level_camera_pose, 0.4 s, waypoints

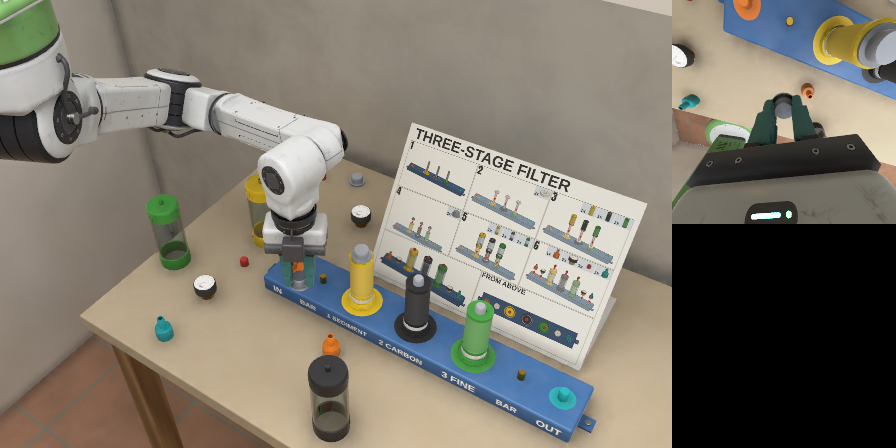R -87 851 804, -1 100 0, 100 1 -7, 24. Base. Camera 1002, -2 68 74, 100 3 0
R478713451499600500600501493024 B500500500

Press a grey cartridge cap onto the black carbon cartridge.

R512704448500600500600500493012
